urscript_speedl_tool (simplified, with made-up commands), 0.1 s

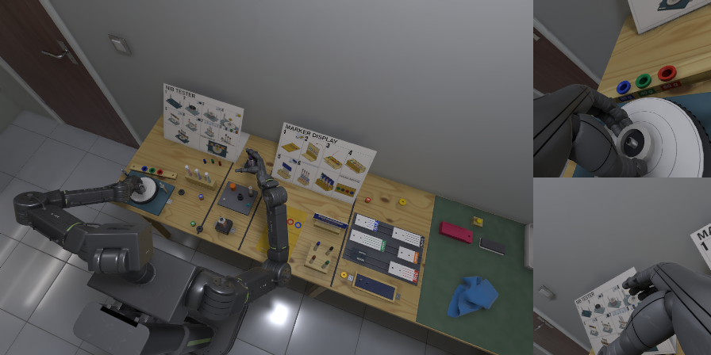R -92 1043 589, -91 12 39, 39 2 92, 81, tips 13 -10 103, 18 89 104, 3 90 105, -11 90 102, -24 88 86. L -600 1328 603, 8 100 4, 28 2 -96, 34, tips 13 -10 105, 20 -57 106, 5 -55 105, -8 -36 47, -18 -35 43. Base. Camera 1382, 0 90 44, 100 0 0

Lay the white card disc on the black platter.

right: speedl(in_tool([0.000, 0.000, 0.000, 0.00, 0.00, 0.00]), a=5)
right: rq_move(0)
right: set_thumb([0.000, 0.000, 0.000])
right: set_index([0.000, 0.000, 0.000])
right: set_middle([0.000, 0.000, 0.000])
right: set_ring([0.000, 0.000, 0.000])
right: set_little([0.000, 0.000, 0.000])
left: speedl(in_tool([-0.001, -0.001, 0.024, 0.00, 0.00, 0.00]), a=5)
left: rq_move(195)
left: set_thumb([0.000, 0.000, 0.000])
left: set_index([0.000, 0.000, 0.000])
left: set_middle([0.000, 0.000, 0.000])
left: set_ring([0.000, 0.000, 0.000])
left: set_little([0.000, 0.000, 0.000])
set_base([0.000, 0.000, 0.00])
